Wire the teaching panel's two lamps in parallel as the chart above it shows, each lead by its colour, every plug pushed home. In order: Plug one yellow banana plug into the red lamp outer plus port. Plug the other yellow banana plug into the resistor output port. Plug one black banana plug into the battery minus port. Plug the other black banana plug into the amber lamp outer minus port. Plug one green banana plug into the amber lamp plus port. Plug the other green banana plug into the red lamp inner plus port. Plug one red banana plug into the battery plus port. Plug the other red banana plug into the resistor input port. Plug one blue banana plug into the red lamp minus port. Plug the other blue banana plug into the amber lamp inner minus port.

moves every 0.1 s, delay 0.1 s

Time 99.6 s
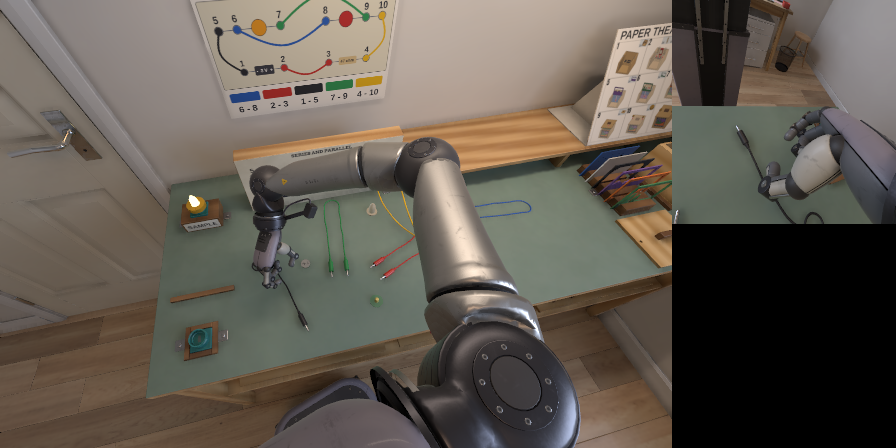C556 R473650315536591481443506418020t514517590i514562592m505537563r491534555e534581327 E472556

R505517483494523497500
R504517484494523498500
R504519484494523499500
R504522486495521499500
R504527487495518499500
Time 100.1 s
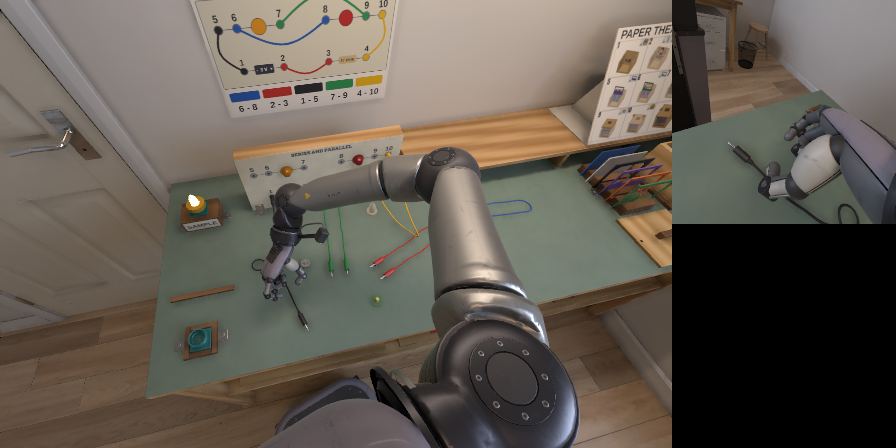C556 R475657309530588463420502440020t514517590i514562592m505537563r491534555e542585326 E472556

R503531491497513499500
R502532493498508500500
R500528496
R500522498
hold
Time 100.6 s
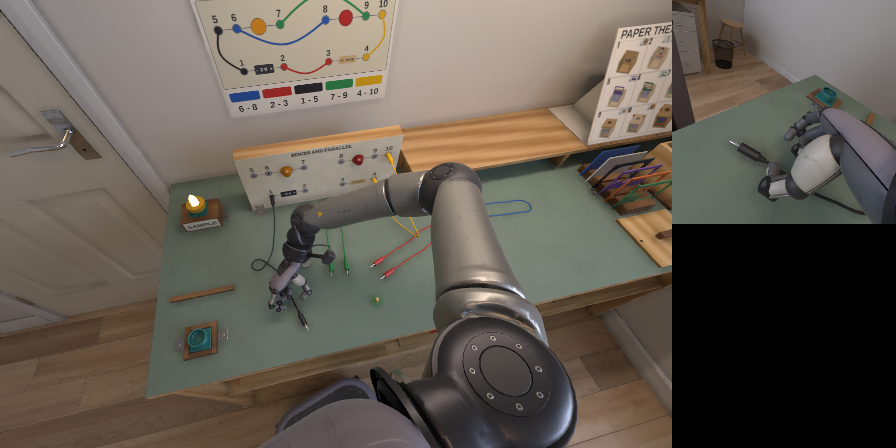C556 R476669306525587457414500450020t514517590i514562592m505537563r491534555e543591325 E472556

R500506499
hold
hold
R499500499
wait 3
R500503497t501505500i501495500
R501507495500499500500
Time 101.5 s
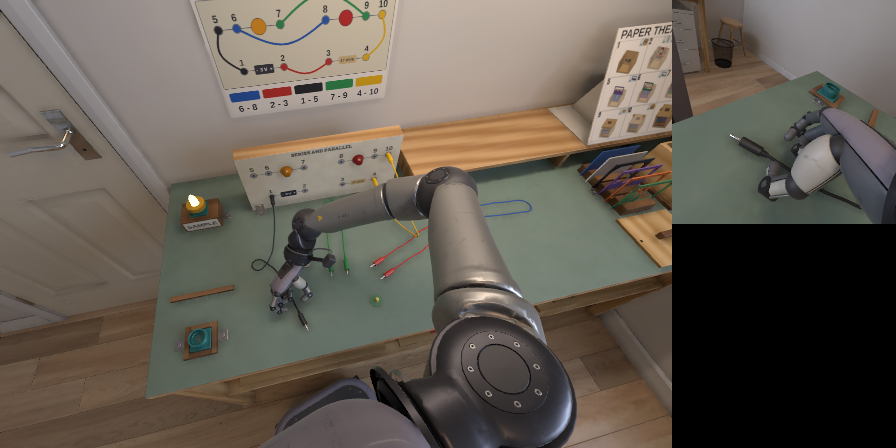C556 R476670306525587457413500450020t514517590i514562592m505537563r491534555e542592324 E472556

R502511493t500504500i500495500
R503513492t500502500i500495500
R503512492500499500500i501495500
R502510494t500502500i501495500
R501506496t500503500i500495500
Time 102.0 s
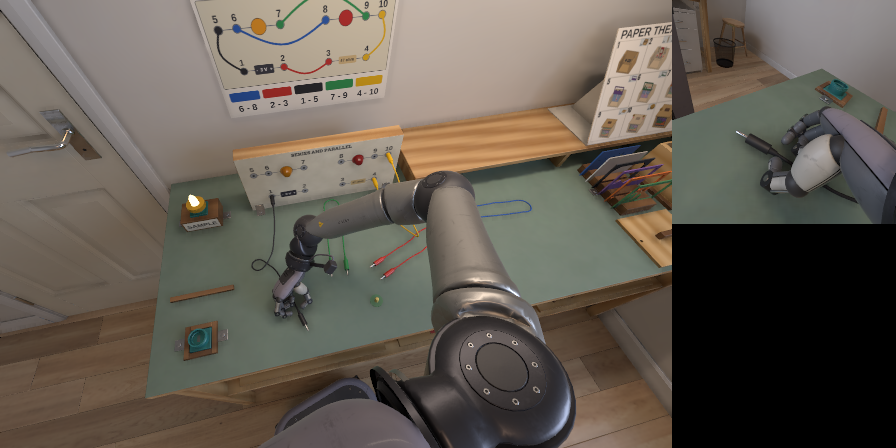C556 R477675304526587457414500449010t514522590i515554592m505537563r491534555e542594324 E472556

Rt500504500i500495500
Ri501495500
Rt500504500i501495500
Ri501495500
Rt499503500i500495500
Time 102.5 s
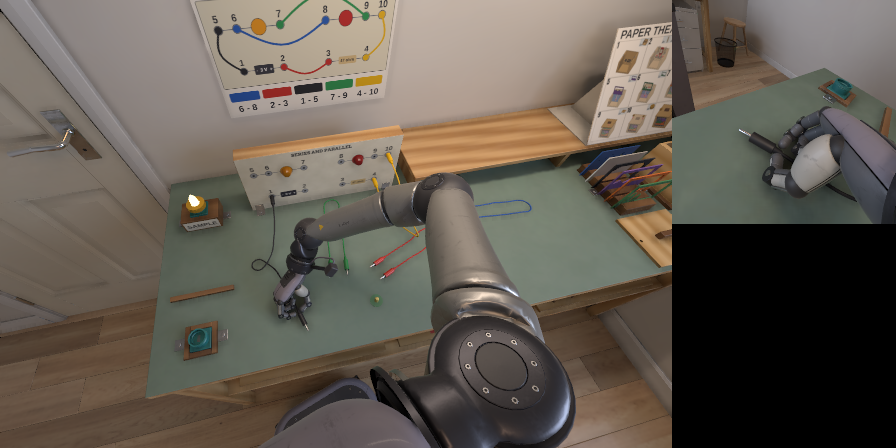C556 R477676303526587457414500449002t515527590i516546592m505537563r491534555e542595324 E472556

Rt499503501
Rt499500500i500499500
Rt500503499i501497498m500500499r500500499
Rt500506497i501494496m500500497r500500497
Rt500507497i501493496
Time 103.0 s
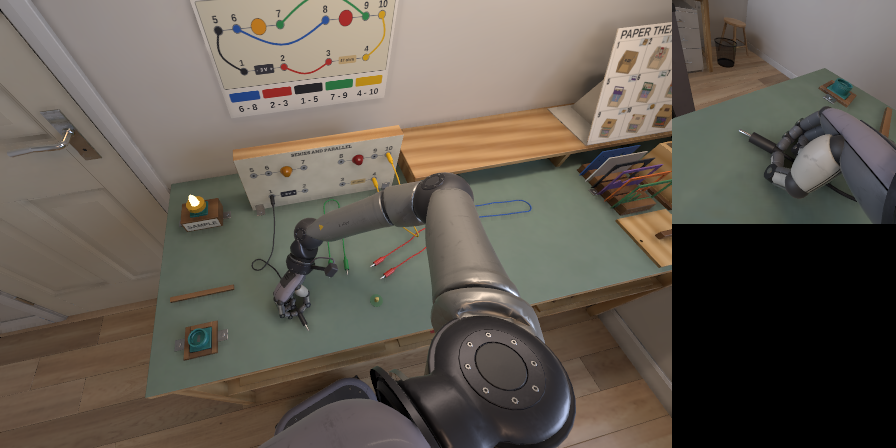C556 R477676303526587457414500449000t515528590i516543591m505537562r491534555e542595324 E472556

Rm500500497r500500498
Rm500500497r500500498
R500498499r500500498
R500494499m500500497r500500498
R500485499
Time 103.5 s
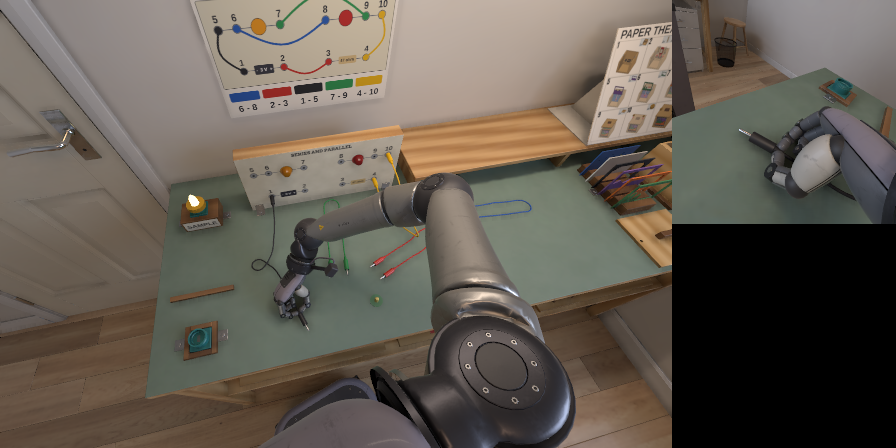C556 R477676303526587457414500448000t515529590i516543591m505537557r491534551e542594324 E472556

R499475499t500505499i501496498m500500498r500501498
R499465500500498499500t500503499i500497499m500501498
R498459501501496499500m500501499
R497458503502491498500t500504499
R495461504502486498500t500505498i501496497m500500501
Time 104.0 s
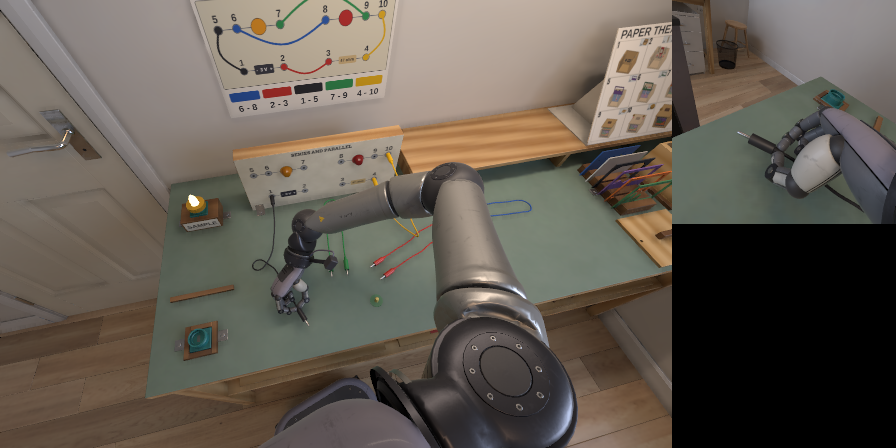C556 R477664304527587459416501447000t515528590i516543592m505538554r491535549e544587325 E472556

R494467506503481497500i501495497
R493472507504478497500t501506498i501494497m500500499r500501499
R493475508505477497500i501495497e473488504
R493476508505476498500t501504499i501497498e475489502
R493476509505475498500i501496498m500500501r500500501
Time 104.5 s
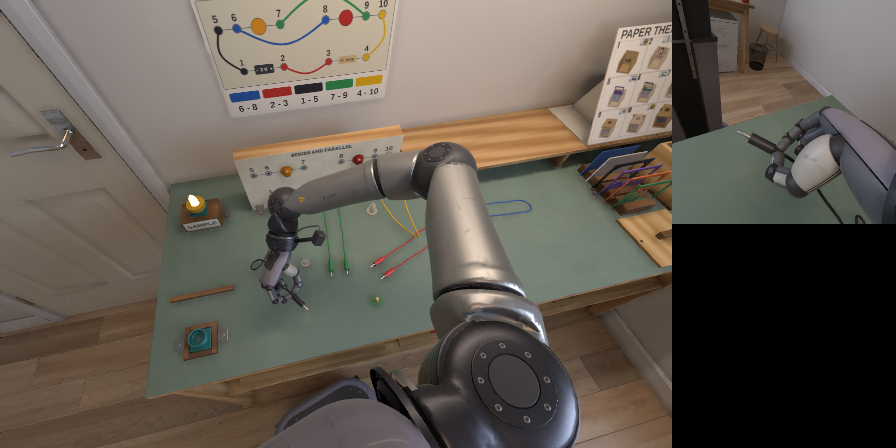C556 R475652307539588472433507426000t515529591i516543592m505538554r491536548e536580327 E472556

R493476508506475498500r500499501
R493478508506475498500t500504498m500499502
R493477508506475499500
R493477508506475499500
R494477508506475500500
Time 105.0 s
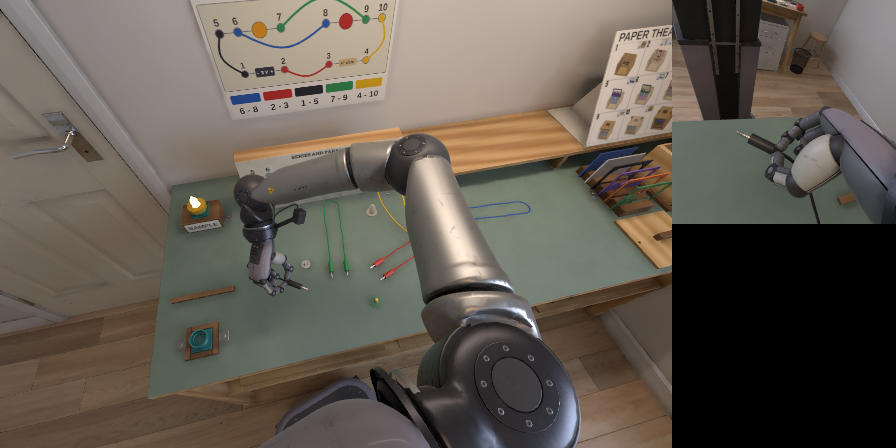C556 R473645311547588494462514409000t514529591i516543592m505537556r491535549e526577327 E472556

R494477507506475500500
R494477508506475500500
R494477508506475501500
R494476508506475501500
R495476508506475502500
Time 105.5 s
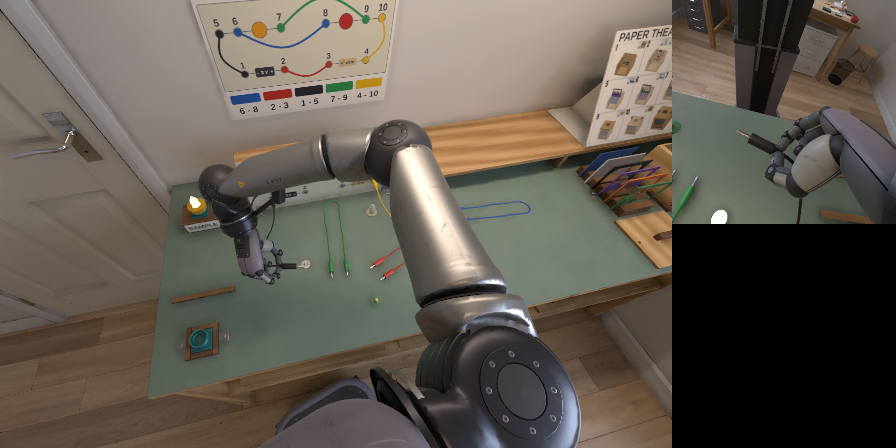C556 R471636316544588517495522403000t514529591i516543592m505537556r491535549e519570326 E472556

R495476508505475502500
R495477508505475502500
R496477508505475502500
R495478509505475503500
R495481510505475503500e499488496
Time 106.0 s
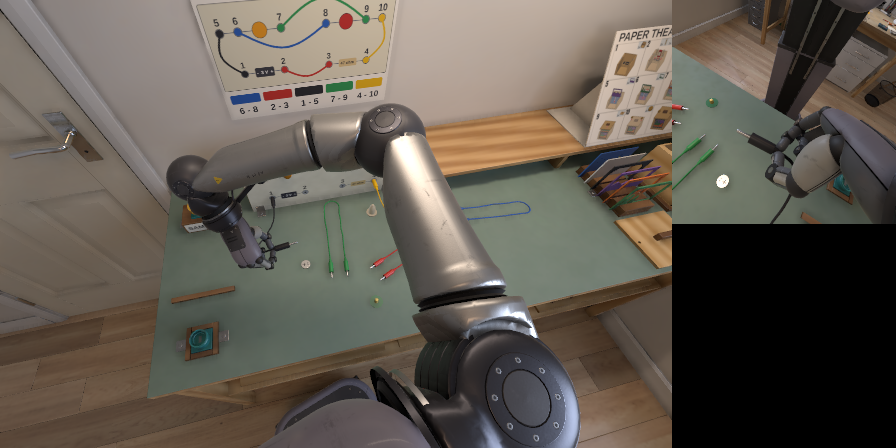C556 R468627320532587537527529408000t514529591i516543592m505537556r491535549e516563324 E472556

R495485511505475504500e500491497
R494490514504475504500e501495498
R493495516504475504500
R492500518504475504500
R491503520503475504500
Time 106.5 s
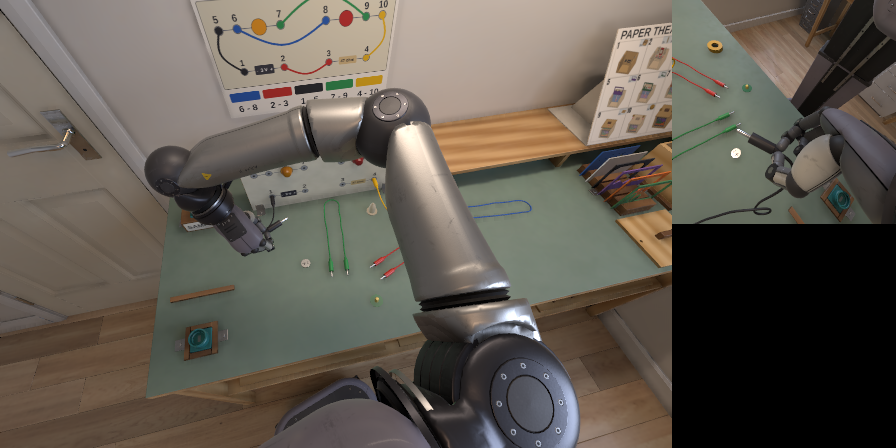C556 R466621326512586550555536424000t514529591i516543592m505537556r491535549e516559323 E472556

R491504520503475505500
R491504521503475505500
R491505521502475505500
R492505521502475505500
R492505521502475506500
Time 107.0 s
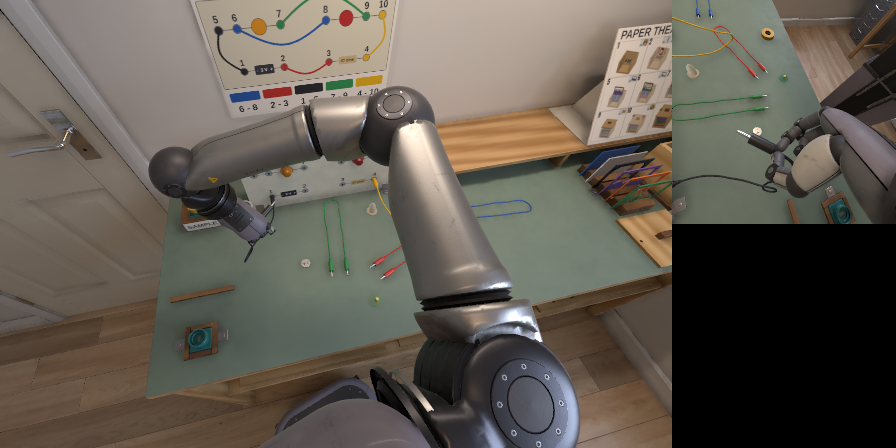C556 R461623335489584553574543448000t514529591i516543592m505537556r491535549e518559324 E472556

R491505521501475506500
R491504522501475506500
R491505522501475506500
R491505522500475506500
R491505522500475506500
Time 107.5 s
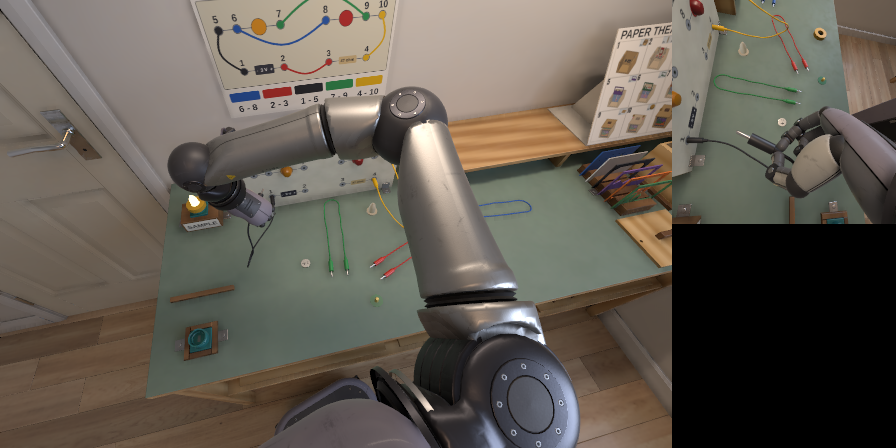C556 R457625344465582545584549476000t514529591i516543592m505537556r491535549e523560325 E472556

R491505523500475505500
R491509524500478505500
R492514525500481504500
R492521526499486503500
R492527527500490502500
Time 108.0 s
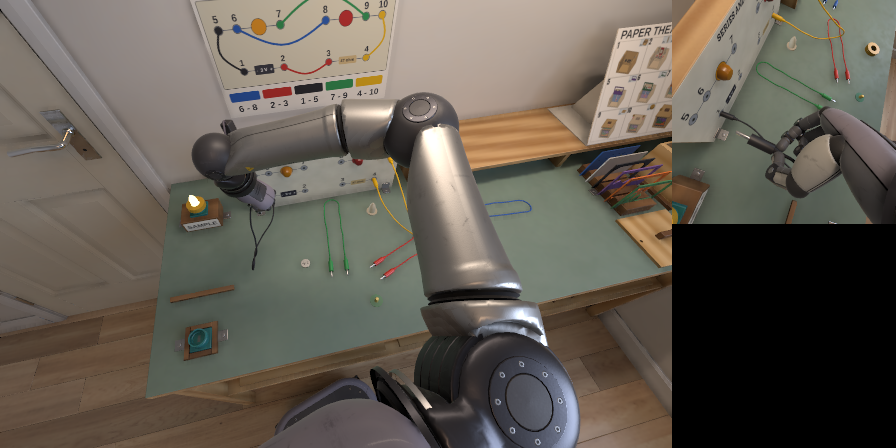C556 R453629353447579531584555502000t514529591i516543592m505537556r491535549e525564326 E472556

R493531526
R494531524t501505498r500500501
R495525518i501495497m500501499r500501500
R497518512500500500500t501506497i501494496r500501499
R498510506t501505498i500495497m500501498
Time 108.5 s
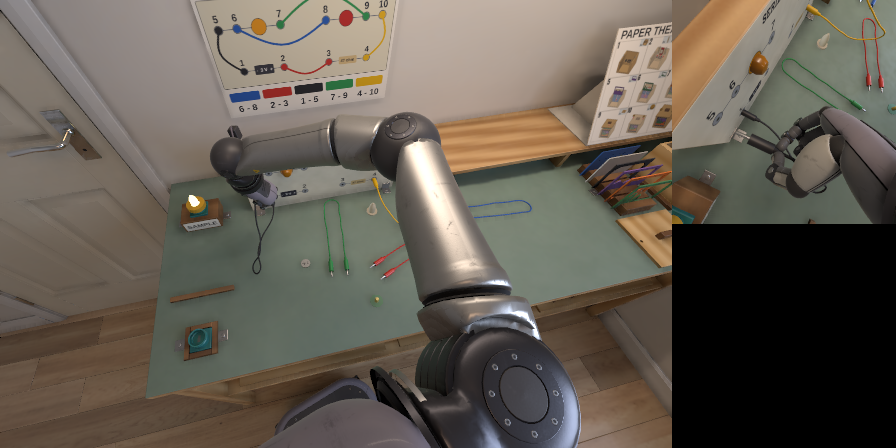C556 R450640363444579527583556507000t514529591i517543592m505537555r491536549e521571326 E472556

Rt501504499i499496498m500500499
Rt501504498m500500501r500499501
hold
hold
hold
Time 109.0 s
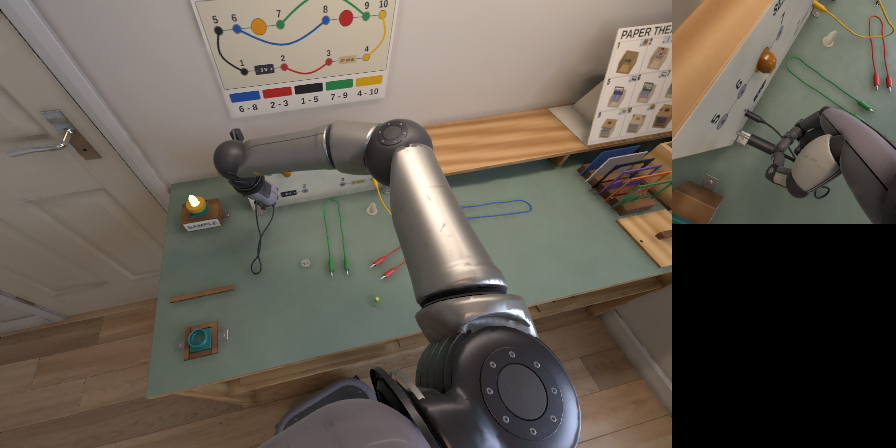C556 R450642364444579527583556507000t514529591i516543592m505537555r491535549e520572326 E472556

hold
hold
hold
hold
hold
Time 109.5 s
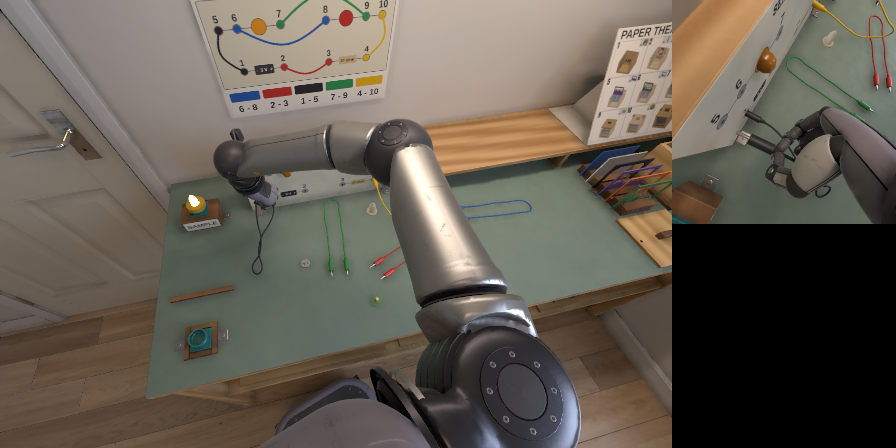C556 R450642364444579527583556507000t514529591i516543592m505538555r491535549e520572326 E472556

hold
hold
R499499502500501500500
R499498505499502500500
R499498508
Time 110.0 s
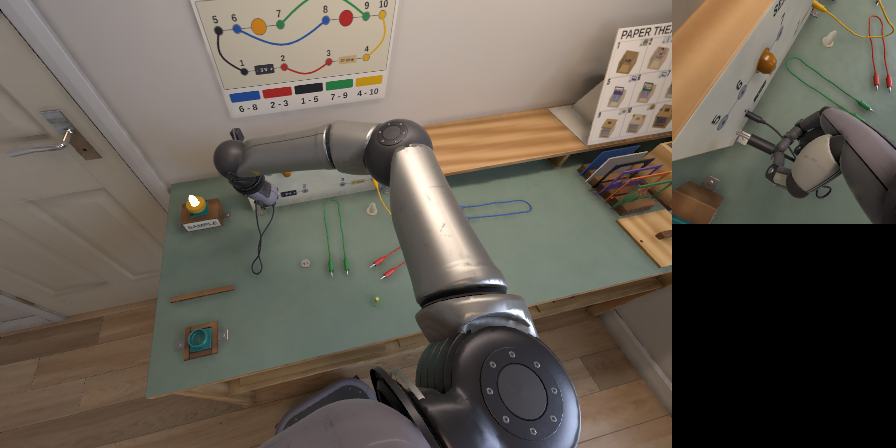C556 R450642365445579527583556506000t514529591i516543592m505538555r491535549e520572326 E472556

R498499509499502500500
R498499509
R498499509
R498499507
R498499506
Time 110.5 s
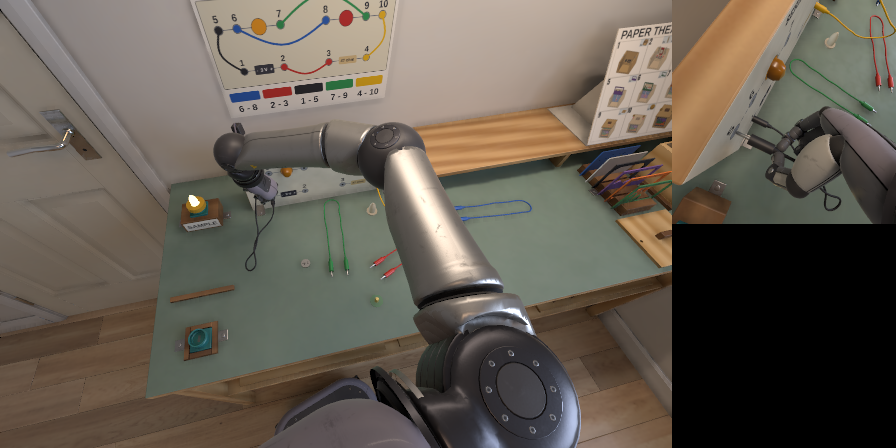C556 R449642369445579527583556504000t514529591i516543592m505538555r491535549e518573326 E472556

hold
Rt501505498i501495497
R499499504t501506498m500500499r500500499
Rt502507497i502494496r500501499
Rt502506498i501494497m500500498r500501498
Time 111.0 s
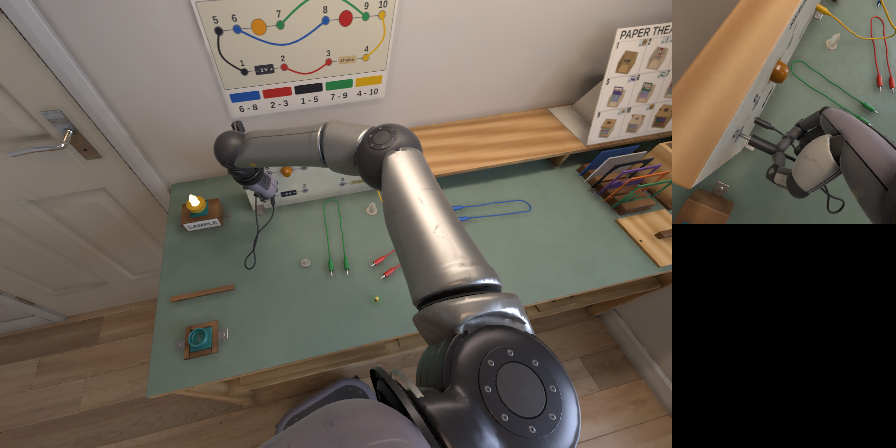C556 R449642370445579527583556504000t513529591i518543592m505538555r491535549e517573326 E472556

Rt502506497i500494496
Rt501507497i498493496
hold
R498499502501500500500
R496498505503500501500t500508496
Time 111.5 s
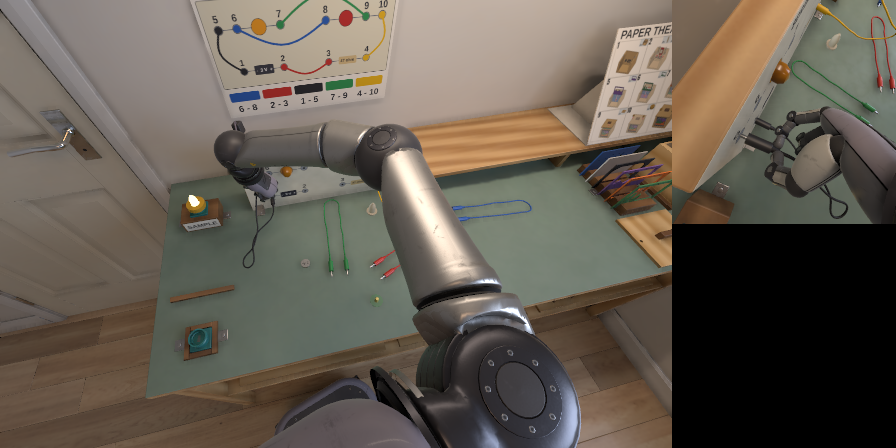C556 R449642370445579527583556504000t515529591i521543593m505538553r491536547e517573325 E472556

R495497507504500501500
R494497510504500501500m500500499
R494498513
R493498515
R493497515502500501500
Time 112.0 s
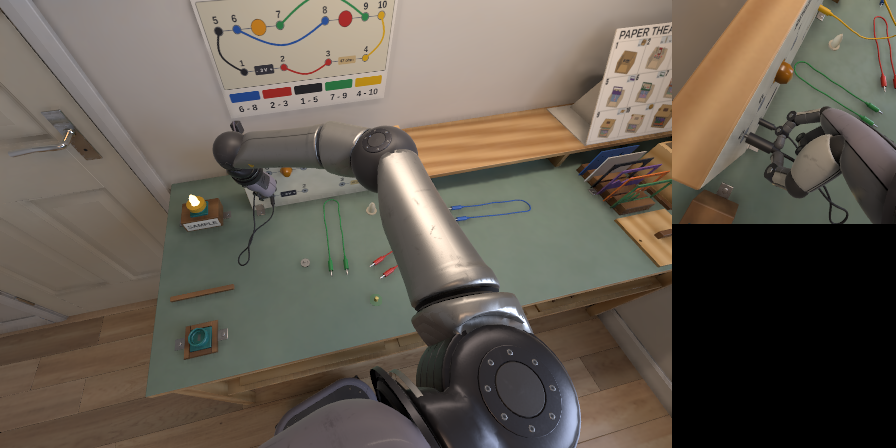C556 R448642373445578530583556505000t515528591i521542592m505538552r491536547e515574326 E472556

hold
R496496508
R498497504
R499497502
R500497500500500500500
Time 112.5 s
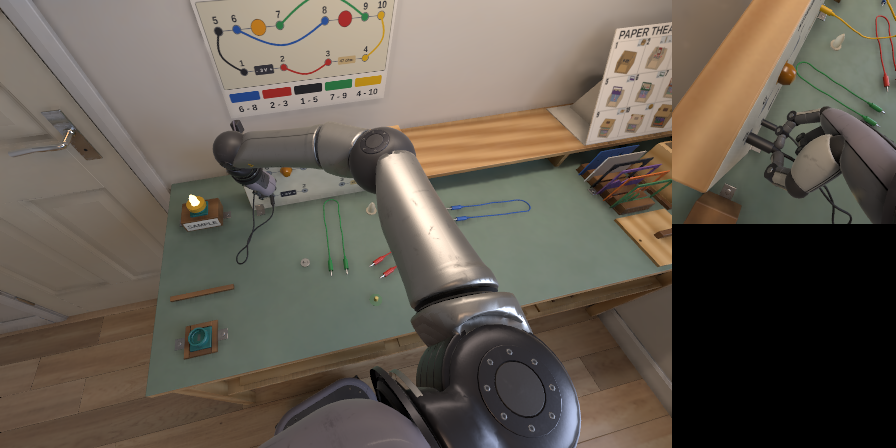C556 R448642372445577531582557505000t515528590i521543592m505538552r491536547e515574326 E472556

R500497499
hold
R499497500500499500500
hold
hold
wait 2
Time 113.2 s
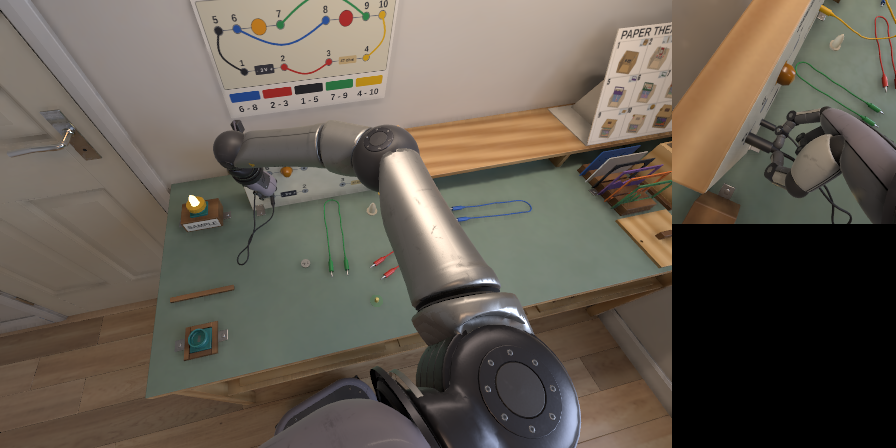C556 R448642372445578530582556505000t515528591i521543593m505538552r491536547e516574325 E472556

Rt500505497i496495496m500500501r500500501
Rt499498500i494507499m500500505r500499504
Rt499492500i495516499m500499508r500500505
Rt499490500i497518500m500501506r500498506
R500499498t499490501i498513500m500500505r500498505
Rr500499503
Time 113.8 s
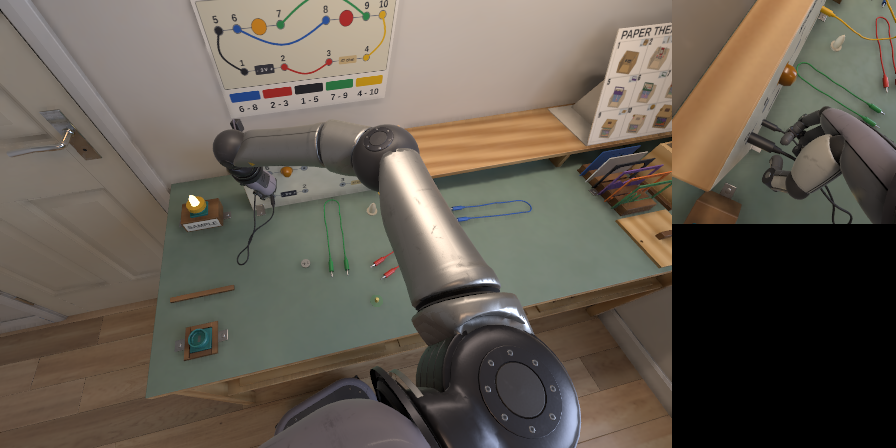C556 R448642372445578530582557505015t514521590i515559592m505537560r491534553e516573325 E472556

Rt500497500
hold
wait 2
R501497498
R503495497
R506488495
